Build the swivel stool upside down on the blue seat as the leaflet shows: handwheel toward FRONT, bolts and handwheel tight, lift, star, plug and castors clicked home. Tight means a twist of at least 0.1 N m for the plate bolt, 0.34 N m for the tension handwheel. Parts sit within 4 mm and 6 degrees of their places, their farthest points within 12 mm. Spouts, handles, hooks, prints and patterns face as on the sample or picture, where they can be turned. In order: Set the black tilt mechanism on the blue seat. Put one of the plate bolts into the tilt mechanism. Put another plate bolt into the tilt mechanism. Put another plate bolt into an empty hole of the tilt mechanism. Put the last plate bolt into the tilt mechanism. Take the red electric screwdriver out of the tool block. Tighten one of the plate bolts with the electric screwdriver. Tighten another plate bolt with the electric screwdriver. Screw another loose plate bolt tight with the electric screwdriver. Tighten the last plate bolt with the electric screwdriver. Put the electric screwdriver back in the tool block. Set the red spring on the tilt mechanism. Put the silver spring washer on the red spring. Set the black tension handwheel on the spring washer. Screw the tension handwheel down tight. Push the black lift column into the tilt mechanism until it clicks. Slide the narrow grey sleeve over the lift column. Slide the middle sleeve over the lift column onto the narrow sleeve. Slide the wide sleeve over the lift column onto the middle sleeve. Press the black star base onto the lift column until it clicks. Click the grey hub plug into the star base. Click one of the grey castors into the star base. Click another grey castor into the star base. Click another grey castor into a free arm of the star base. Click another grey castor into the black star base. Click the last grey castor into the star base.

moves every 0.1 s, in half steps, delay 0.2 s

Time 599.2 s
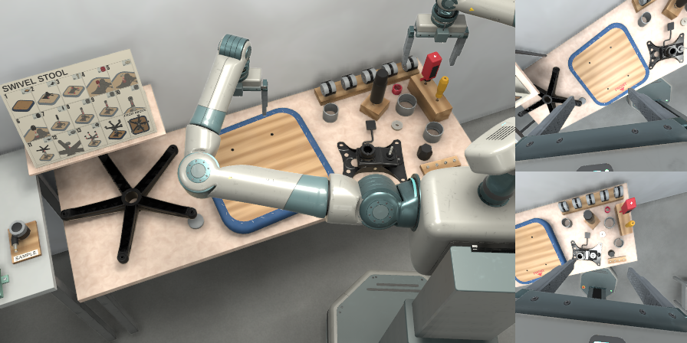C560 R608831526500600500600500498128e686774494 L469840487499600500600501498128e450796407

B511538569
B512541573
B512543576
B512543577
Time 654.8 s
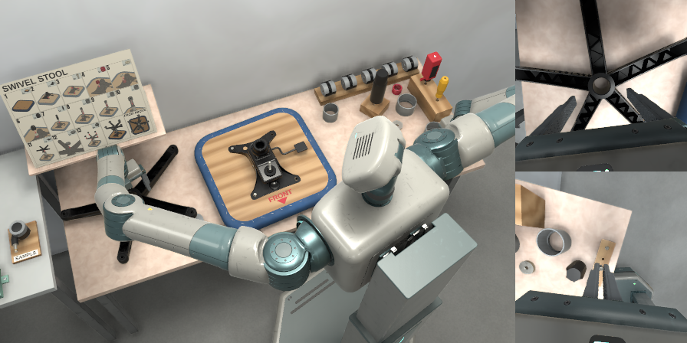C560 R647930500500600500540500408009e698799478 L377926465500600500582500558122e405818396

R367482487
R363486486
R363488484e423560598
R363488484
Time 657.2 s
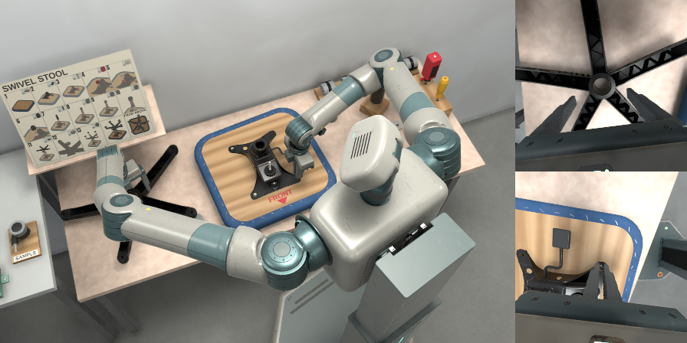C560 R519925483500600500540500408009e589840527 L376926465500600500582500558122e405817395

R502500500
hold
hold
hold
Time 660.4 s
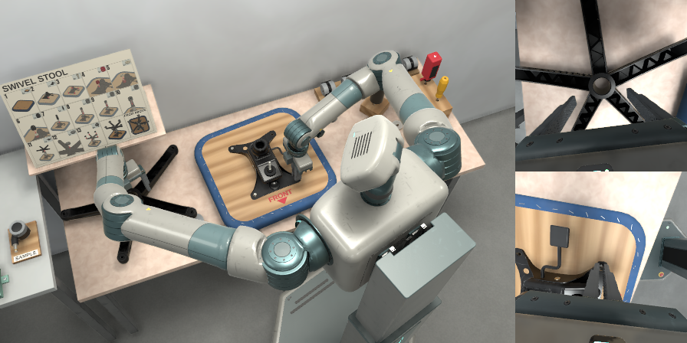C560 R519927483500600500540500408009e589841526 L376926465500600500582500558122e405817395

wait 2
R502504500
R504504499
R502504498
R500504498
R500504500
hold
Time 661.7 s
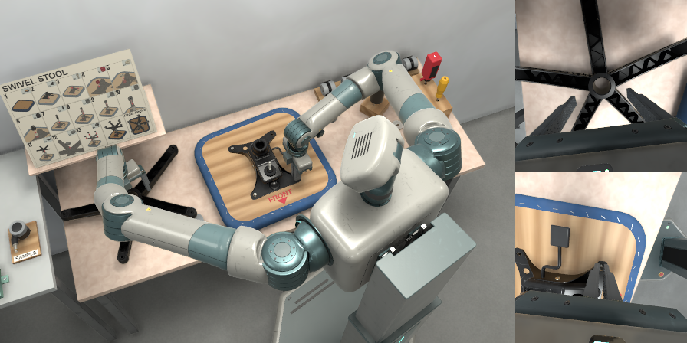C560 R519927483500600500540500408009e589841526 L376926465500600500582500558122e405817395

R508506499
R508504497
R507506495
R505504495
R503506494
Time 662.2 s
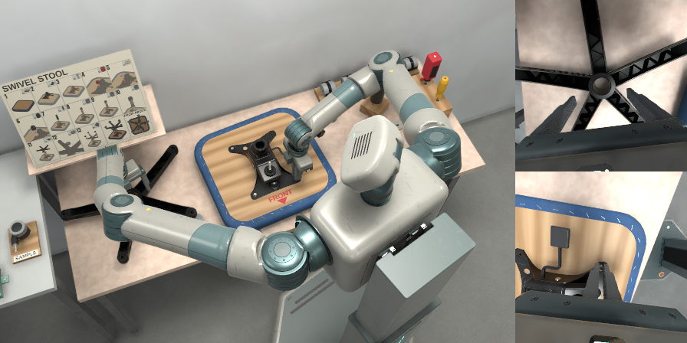C560 R519927483500600500540500408009e590842526 L376926465500600500582500558122e405817395

R501506494
R501504494
R499504496
R496506497
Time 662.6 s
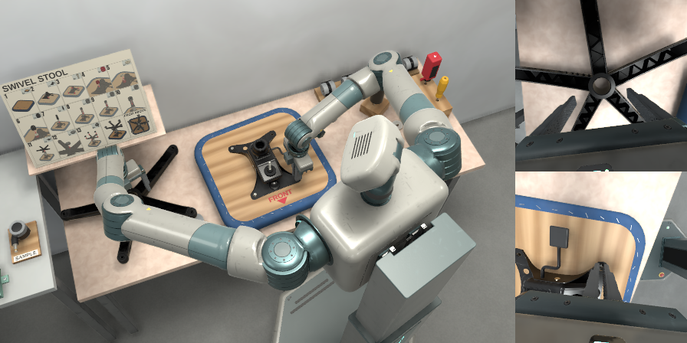C560 R519927482500600500540500408009e589842526 L376926465500600500582500558122e405817395

hold
R498504502
R502500500
R504500499
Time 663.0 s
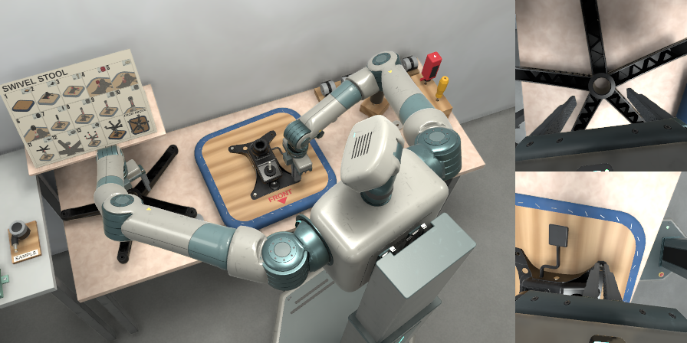C560 R518928482500600500540500408009e589842526 L376926465500600500582500558122e405817395

R505504497
R502506498
R502508498
R502508498
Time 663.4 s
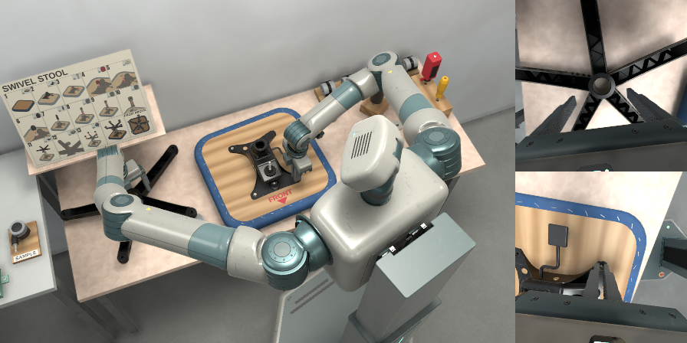C560 R518928482500600500540500408009e589843526 L376926465500600500582500558122e405817395

R502508498
R502506498
R503508496
R502508500
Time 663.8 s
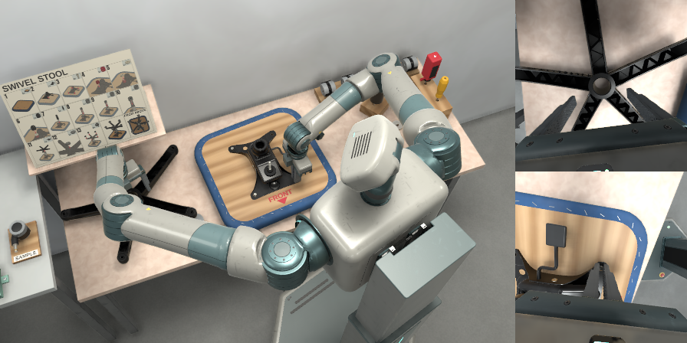C560 R518930482500600500540500408010e589844525 L376926465500600500582500558122e405817395

R502508498
R502510498
hold
R502508500
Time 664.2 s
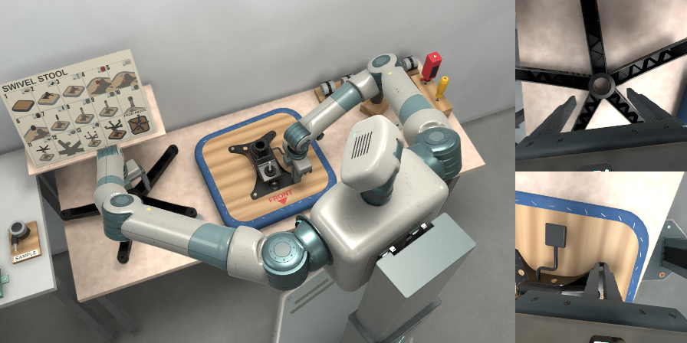C560 R518930482500600500540500408009e589844525 L376926465500600500582500558122e405817395

hold
R504506501
R504506501500500498500
R502498500500500500500
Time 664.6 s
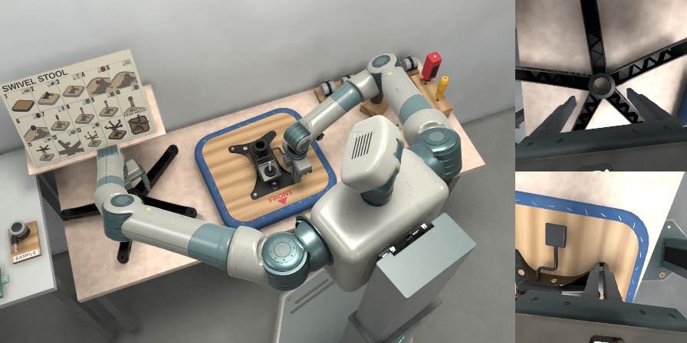C560 R518930482500600500540500408009e589844525 L376926465500600500582500558122e405817395

hold
hold
hold
hold
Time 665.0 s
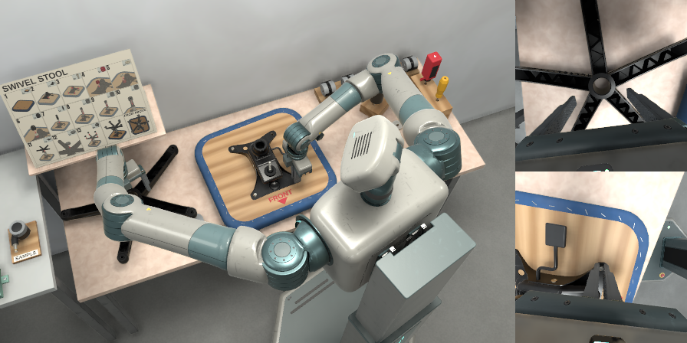C560 R518930482500600500540500408009e589844525 L376926465500600500582500558122e405817395

R502500500500500500515
hold
hold
hold
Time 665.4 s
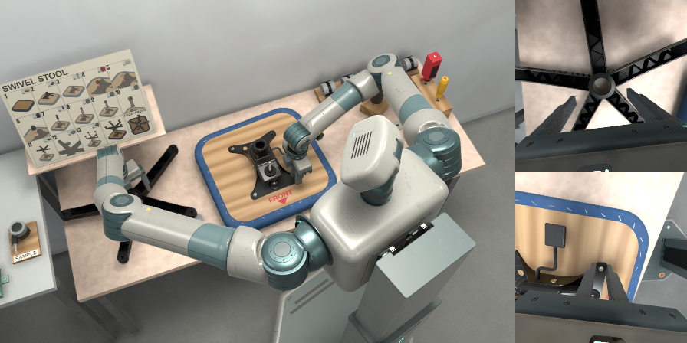C560 R518930482500600500540499408024e589844525 L376926465500600500582500558122e405817395

hold
R502498500
R502496502502500500500
hold
R502496502502500502476
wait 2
R502498502
hold
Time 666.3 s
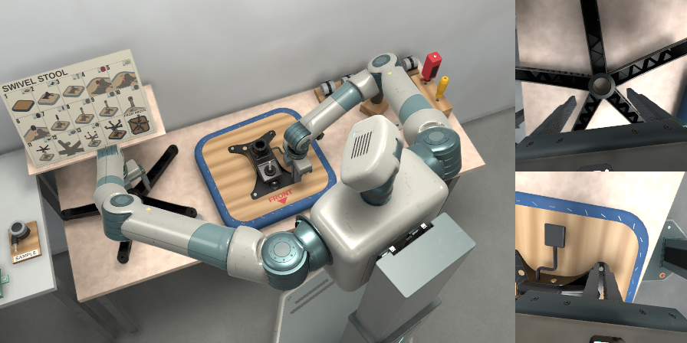C560 R519930482500600500540500408009e589844525 L376926465500600500582500558122e405817395

hold
R502498502500500500510
R502498502500500500508
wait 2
R502498498
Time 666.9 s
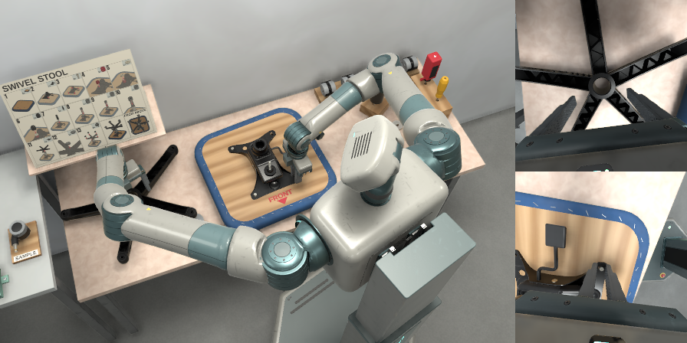C560 R518930483500600500540500408017e589843526 L376926465500600500582500558122e405817395

R502496498
R502492498
R502486500
R504482501
R512478500
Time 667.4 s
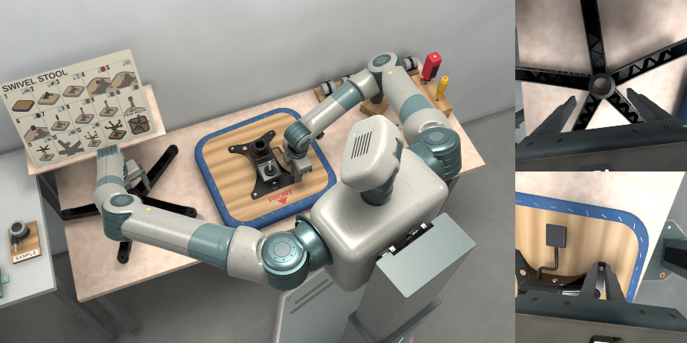C560 R518929483500600500540500408017e589843526 L376926465500600500582500558122e405817395

R528476502
R552480505
R577484509
R603492513
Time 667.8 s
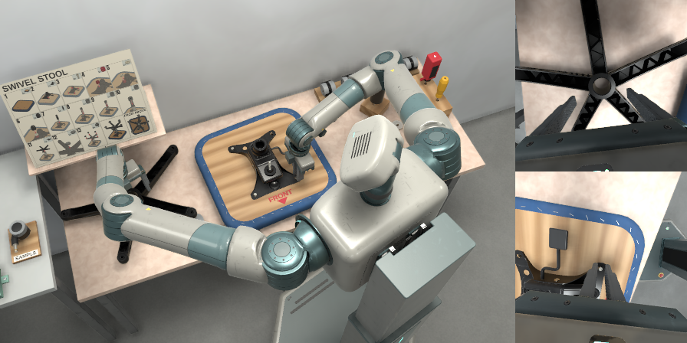C560 R524925484500600500540500408017e593841527 L376926465500600500582500558122e405817395

R623496516
R633502517e634476499
R637502516e639472492
R635504516e640468484
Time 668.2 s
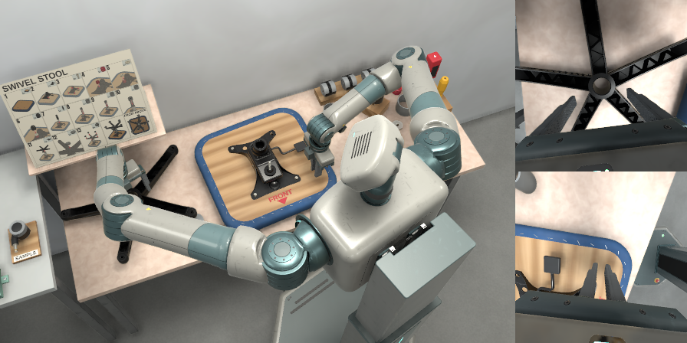C560 R542924486500600500540500408017e613838528 L376926465500600500582500558122e405817395

R637504516500500500507
R635504518
R637502518
R635502516
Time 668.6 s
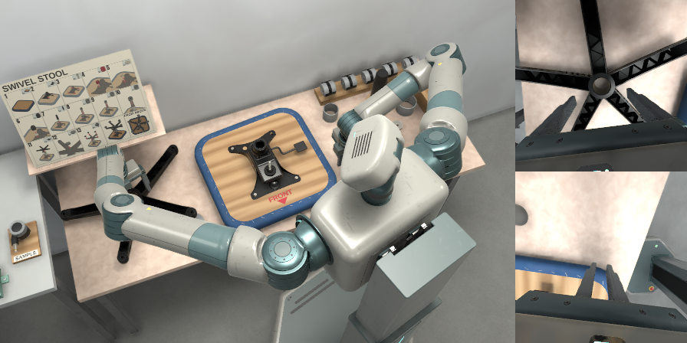C560 R565925489499600500540501408024e639832524 L376926465500600500582500558122e405817395

R635502516
R635504516
R635504518
R635504518
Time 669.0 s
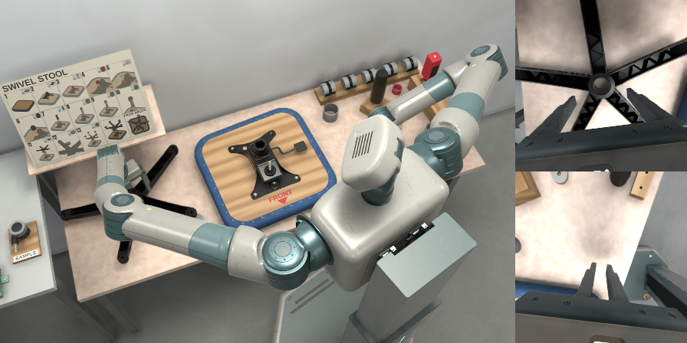C560 R589926493499600500540500409024e664824513 L377926465500600500582500558122e405817396

R635502518
R635502516
R635502516
R635502516
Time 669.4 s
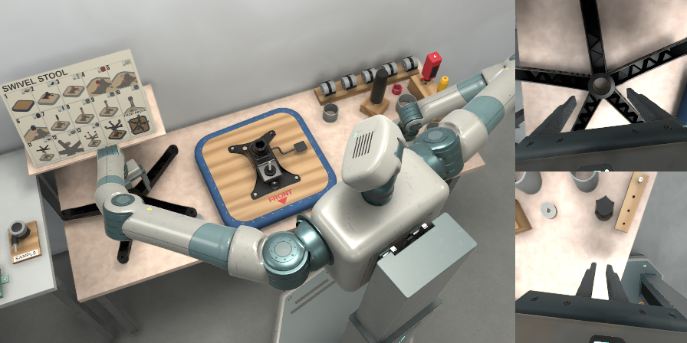C560 R612927496499600500540500409024e684813497 L377926465500600500582500558122e405817396

R635502518e563444414
R635504518e553452417
R633508517
R627514516
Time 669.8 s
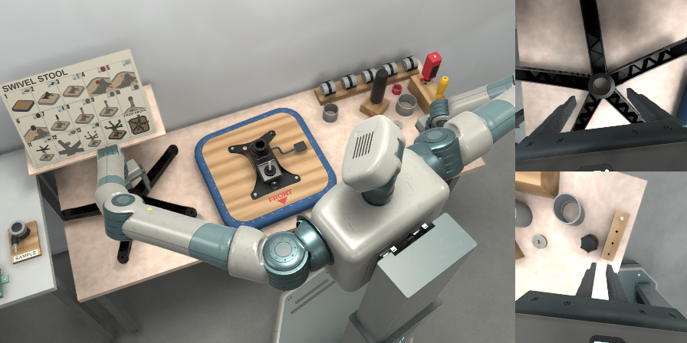C560 R635928499499600500540500409024e695802481 L377926465500600500582500558122e405818396

R617522515
R597528512
R572528508
R544522504
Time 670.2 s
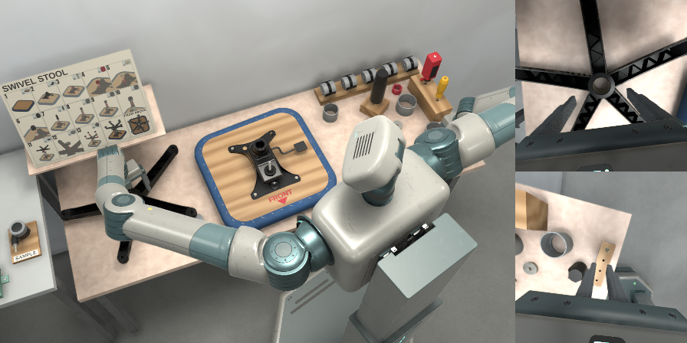C560 R656931502499600500540500408024e699796473 L377926465500600500582500558122e405817396

R522514501
R508508499
hold
hold
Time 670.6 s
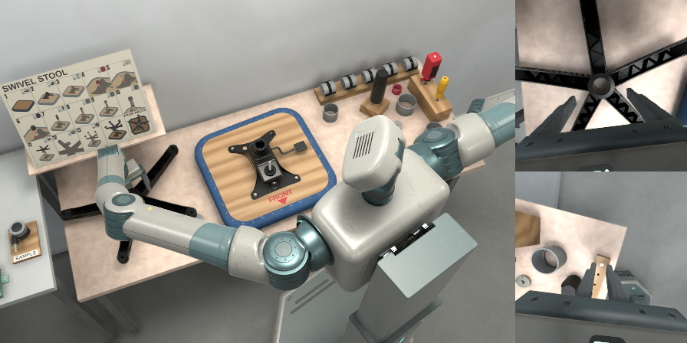C560 R662935503499600500540500408024e699796474 L377926465500600500582500558122e405817396

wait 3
R498498498
R497498495
hold
hold
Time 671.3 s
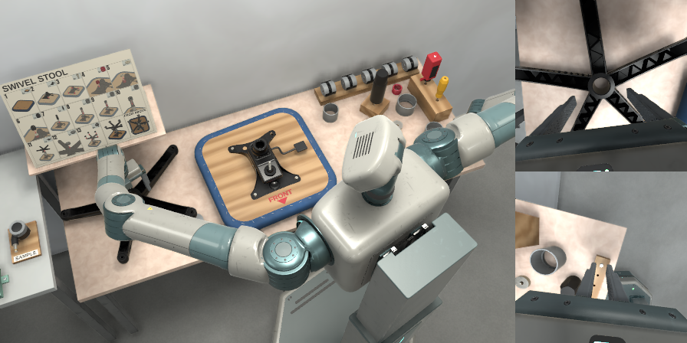C560 R662935503499600500540500408024e699796474 L377926465500600500582500558122e405817396

hold
hold
R500502498
R500510498500500498500
R501522496
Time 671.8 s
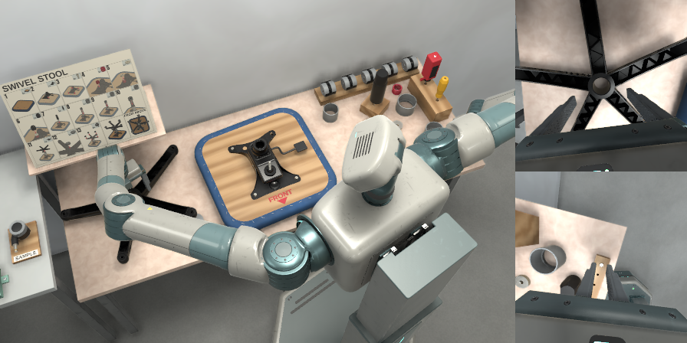C560 R661935503499600500540500408024e699796474 L377926465500600500582500558122e405817396

R501530496
R500528498
R502520498
R500510498
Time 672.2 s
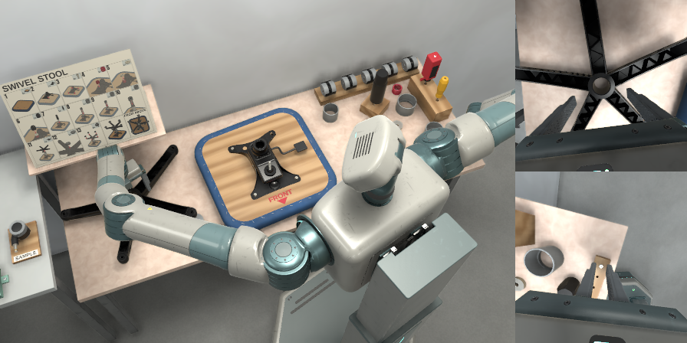C560 R662940502500600500540500408024e698799478 L377926465500600500582500558122e405817396

hold
hold
hold
R500498498500500500476
hold
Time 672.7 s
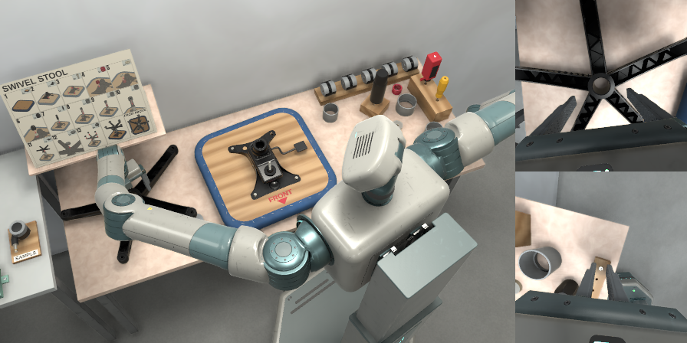C560 R662941502500600500540500408024e697800479 L377926465500600500582500558122e405817396

hold
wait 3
R500494498
R500490498
R498482498
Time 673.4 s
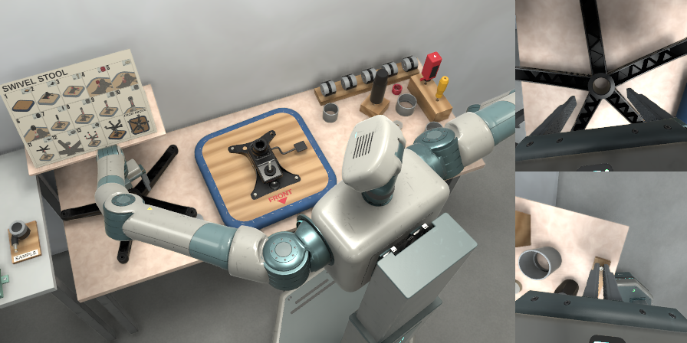C560 R662941502500600500540500408009e697800479 L377926465500600500582500558122e405817396

R498476498
R498468498
R498462498e512488473
R490458501
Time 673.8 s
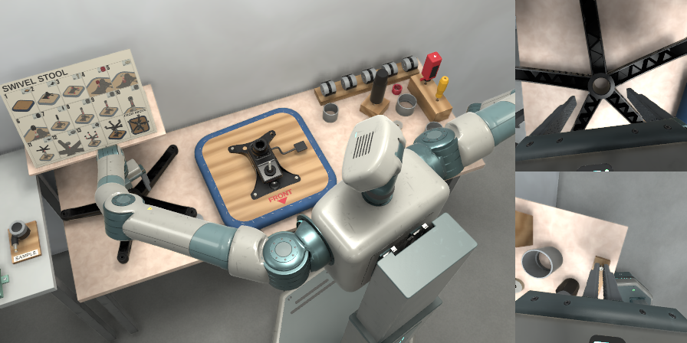C560 R662938502500600500540500408009e698798476 L377926465500600500582500558122e405817396

R475454502
R452452507
R428450510
R401454516
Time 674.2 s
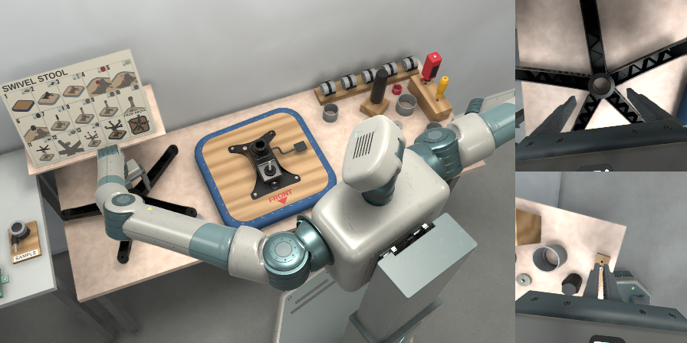C560 R659931503500600500540500408009e700795472 L377926465500600500582500558122e405817396

R382460519
R372470520
R368478521
R366482521
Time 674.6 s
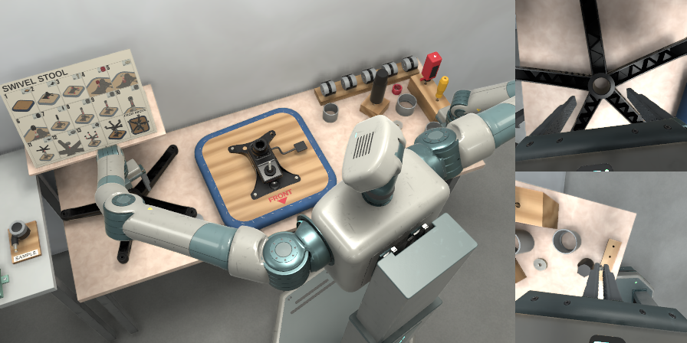C560 R642924506500600500540500408009e697800479 L377926465500600500582500558122e405817396

R366484521
R366484521
R366484521
R366484521
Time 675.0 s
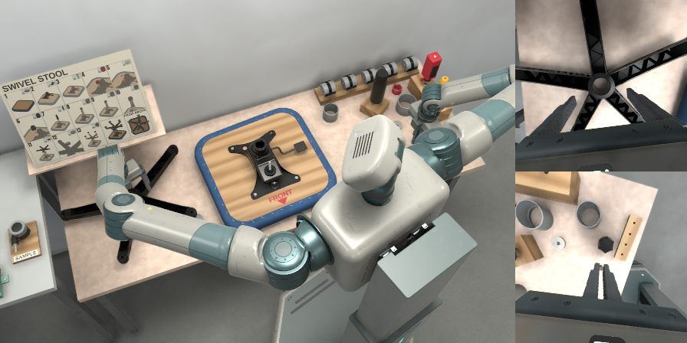C560 R619921510501600500540500408009e686809494 L377926465500600500582500558122e405817396

R366484521e400544591
R364484521e390538589
R366484521e383532584
R366484521
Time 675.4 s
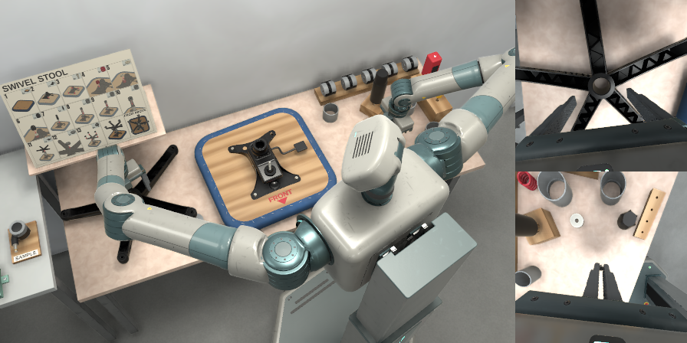C560 R595919514500600500540500408009e670817510 L377926465500600500582500558122e405817396

R366484521
R366482521
R366482521
R366482521
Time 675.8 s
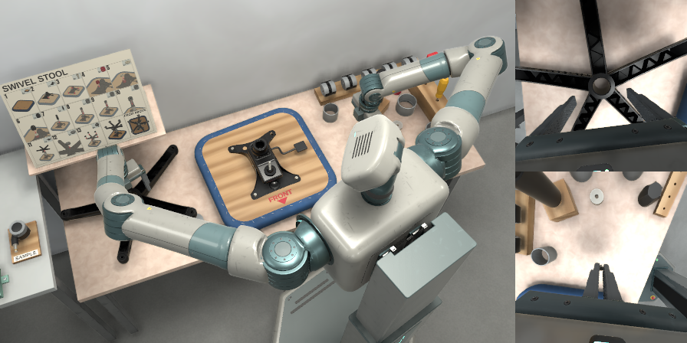C560 R572916518501600500540500408009e649822522 L377926465500600500582500558122e405817396

R366484521e367512541
R366484521e366506535
R365486523
R368490521
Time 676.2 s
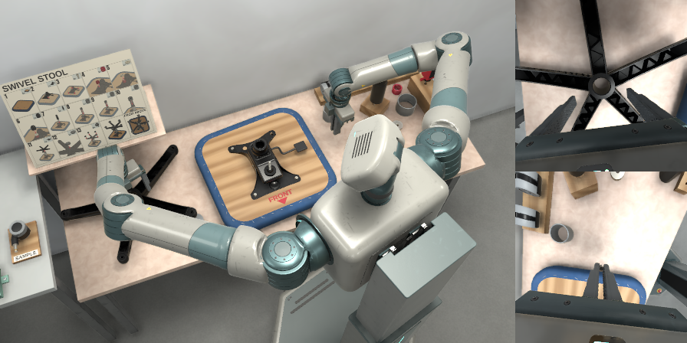C560 R548914522501600500540499408009e627824530 L377926465500600500582500558122e405817395

R368498521
R372512522
R374526520
R382540517 L502498498
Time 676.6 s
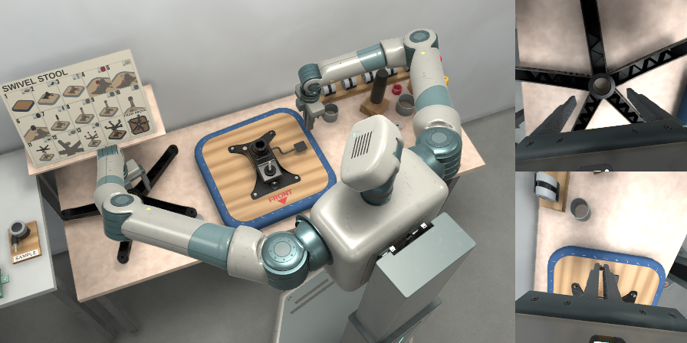C560 R525913526501600499540499408009e604826532 L376926465500600500582500558122e405817395

R394548517
R417548514
R440542511
R467532507
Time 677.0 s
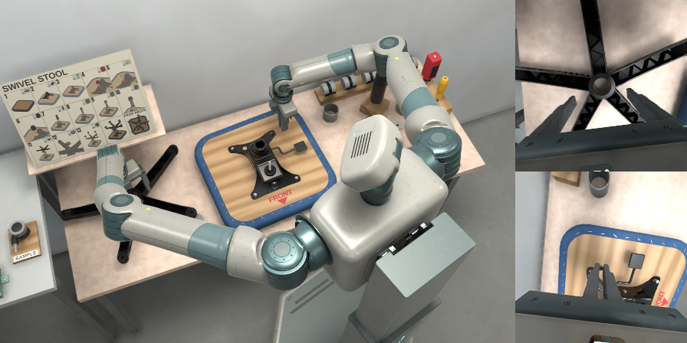C560 R504920529501600499540499408009e585831529 L376926465500600500582500558122e405817395

R485520504
hold
hold
hold
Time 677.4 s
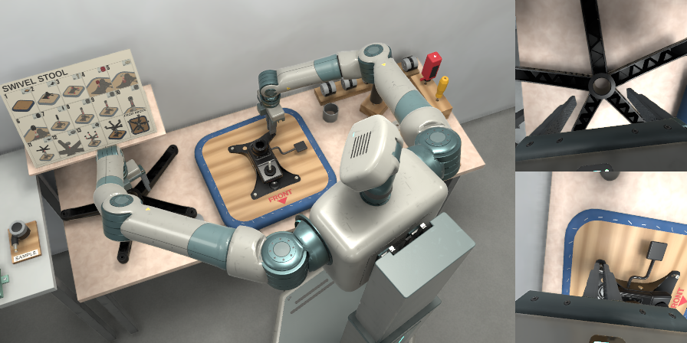C560 R498925530500600500540500408009e580834527 L376926465500600500582500558122e405817395

hold
R502498498
hold
R506498499
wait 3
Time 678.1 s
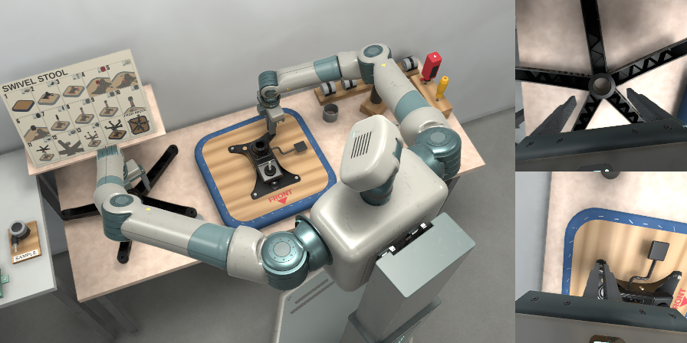C560 R498925530500600500540500408009e580834527 L376926465500600500582500558122e405817395

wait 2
R502500498
hold
R501504496
R501506496
R501510496
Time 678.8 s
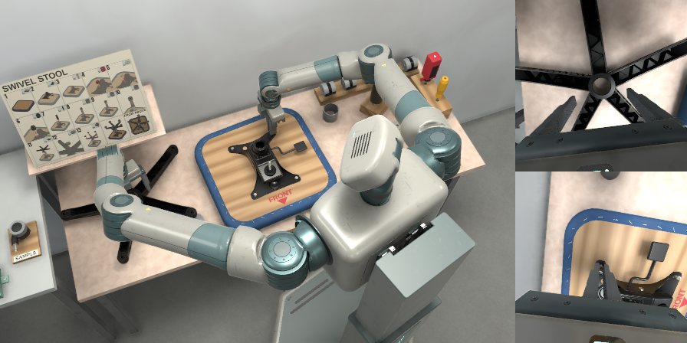C560 R498926530500600500540500408009e580834527 L376926465500600500582500558122e405817395

R502512498
R502512500
R502512500
R502510500
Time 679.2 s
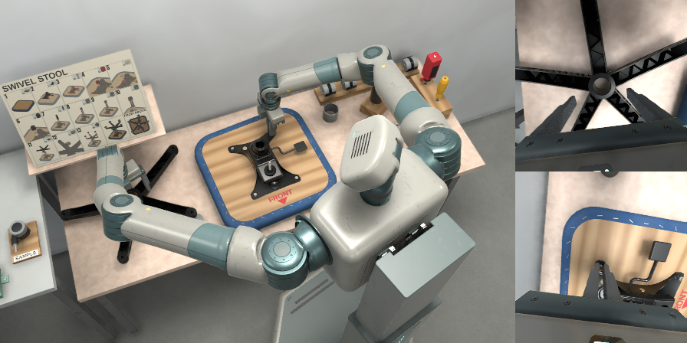C560 R498928530500600500540500408009e580836527 L376926465500600500582500558122e405817395

hold
hold
R502498498
hold
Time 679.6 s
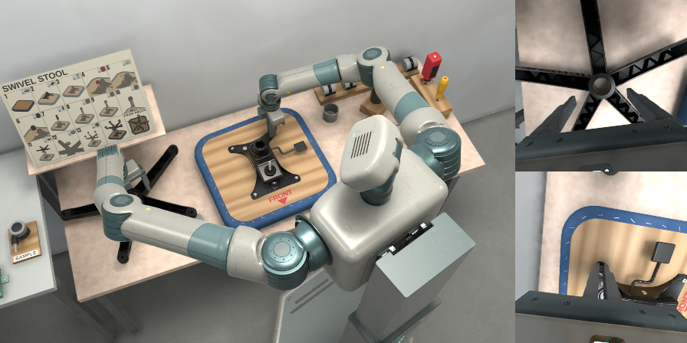C560 R498929530500600500540500408009e580837526 L376926465500600500582500558122e405817395

hold
R502498498500502500510
R502498498500502500508
hold
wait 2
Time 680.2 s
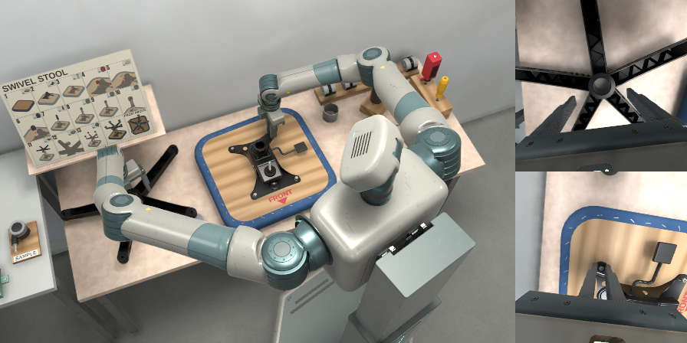C560 R498929530500600500539500408017e580837526 L376926465500600500582500558122e405817395

R502494500
R502490500
R502484500
R506480501
R514472502
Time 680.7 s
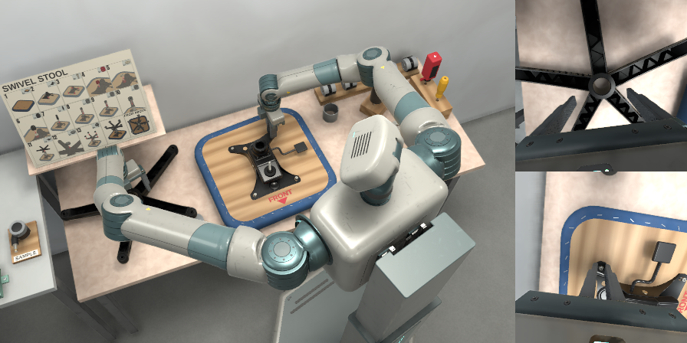C560 R498929530500600500539500408017e580836527 L376926465500600500582500558122e405817395

R529466508
R554460518
R579454526
R600448533
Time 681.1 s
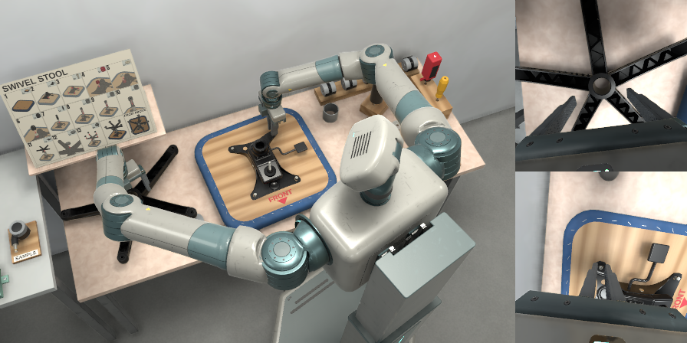C560 R501924531500600500540500408017e585833529 L376926465500600500582500558122e405817395

R616446537
R624446540e613456512
R624446540
R622444540500502500500
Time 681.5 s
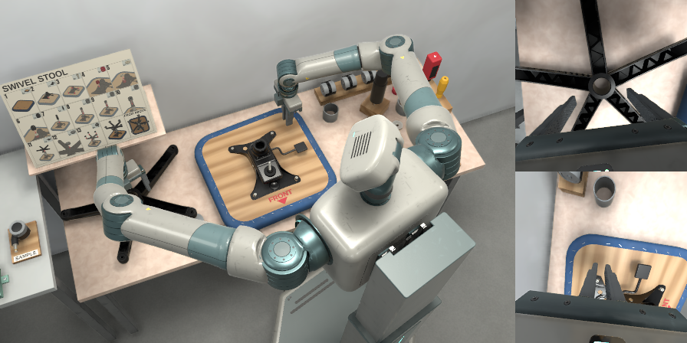C560 R518915537500600500540500408017e604827532 L376926465500600500582500558122e405817395

R624444538500502500540
R624444540500502500540
R624444540498500498536
R624444540498500498500
